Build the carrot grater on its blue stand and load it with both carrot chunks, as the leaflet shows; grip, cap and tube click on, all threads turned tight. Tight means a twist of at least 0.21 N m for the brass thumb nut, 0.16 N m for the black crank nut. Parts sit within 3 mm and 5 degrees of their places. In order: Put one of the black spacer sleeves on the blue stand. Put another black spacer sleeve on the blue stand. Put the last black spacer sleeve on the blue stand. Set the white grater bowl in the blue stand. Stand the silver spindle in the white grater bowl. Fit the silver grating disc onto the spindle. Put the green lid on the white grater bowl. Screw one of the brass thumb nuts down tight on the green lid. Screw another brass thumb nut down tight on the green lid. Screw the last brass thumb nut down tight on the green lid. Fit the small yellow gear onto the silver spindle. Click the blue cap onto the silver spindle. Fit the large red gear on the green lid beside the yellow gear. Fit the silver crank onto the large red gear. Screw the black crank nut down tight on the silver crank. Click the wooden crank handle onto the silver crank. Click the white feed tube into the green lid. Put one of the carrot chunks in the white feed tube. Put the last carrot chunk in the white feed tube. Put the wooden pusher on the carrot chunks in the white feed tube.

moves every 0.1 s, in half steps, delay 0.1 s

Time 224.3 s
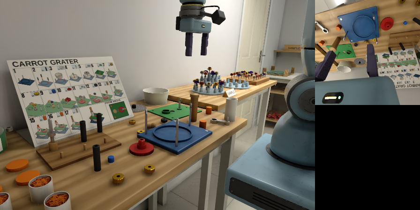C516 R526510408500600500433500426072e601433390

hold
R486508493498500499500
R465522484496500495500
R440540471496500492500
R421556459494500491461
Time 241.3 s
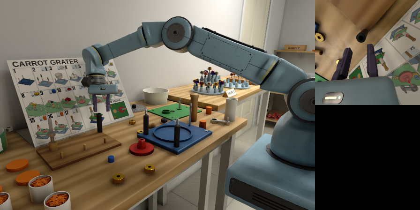C516 R449563441505594467401500486033e520496429

R499500494499514502500
R499502490499528502500
R503524485499526502500
R503546481500516500500
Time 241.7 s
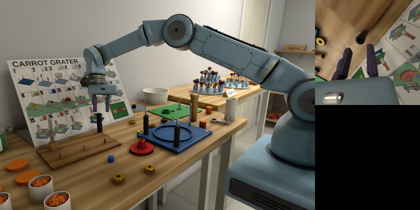C516 R449564439500594466400499498033e522492429

R505548482
R505536486
R503518495
R501506498
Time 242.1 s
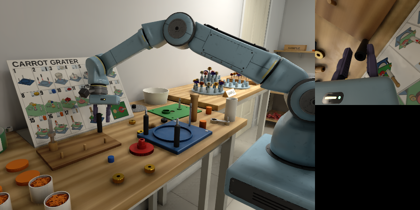C516 R450573436499594466400500503033e521493428

hold
R500500500500500500476
hold
hold
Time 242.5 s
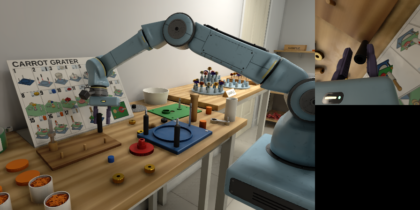C516 R450573435499594466400500503029e521493428

hold
hold
hold
hold
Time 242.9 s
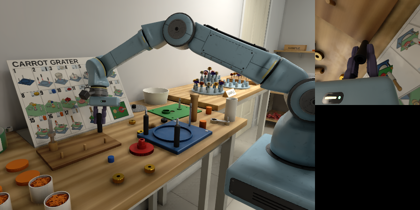C516 R450573435499594466400500503016e521493428

hold
R515480503
R534462506
R567452511e551424517
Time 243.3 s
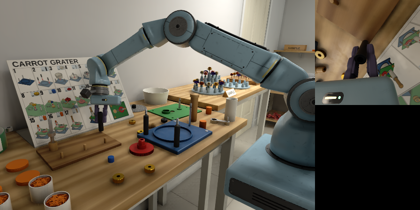C516 R453569436498594466400499503015e524488429

R593454517498500499500e570410521
R609454521
R617454519
R615458519
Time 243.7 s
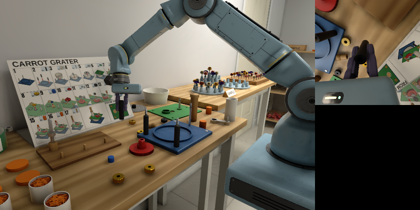C516 R475559439498594465400499503015e541468432

R616460521500500500500
R619462520
R621462521
R616466521
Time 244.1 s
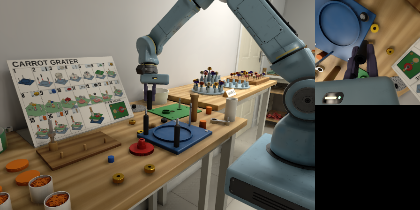C516 R501551443498594466400499503015e559453431

R621468521498502499500
R616472521
R609476518
R585482514
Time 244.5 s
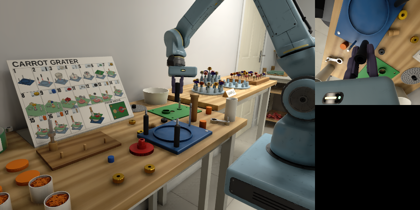C516 R526545447497594465400499504015e576444426

R560488511
R532494507
hold
R502500501
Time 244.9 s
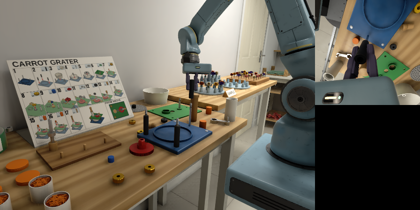C516 R534543448498594465400499504015e580442424

hold
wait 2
R497508501
R496516502502500501500
R499520502
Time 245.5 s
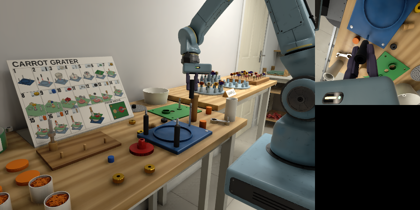C516 R534545449498594465400499504015e580442425

R500516500
R500510500
hold
hold
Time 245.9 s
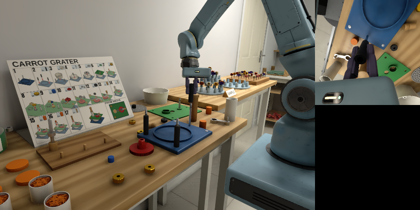C516 R534547449498594466400499504015e579443426

hold
R500522500
R500546500
R499562502
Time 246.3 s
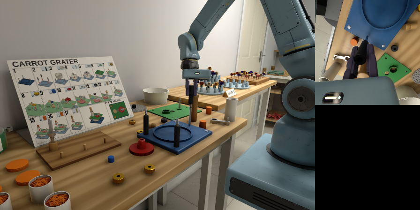C516 R534549449498594466400499504016e577444428

R502588501
R498502503502500501500
hold
R499502502500500500500
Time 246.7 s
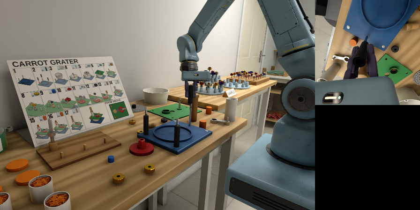C516 R533551450498594465400499504015e577444428

R501502498
hold
R501500498500500500513
R504490498
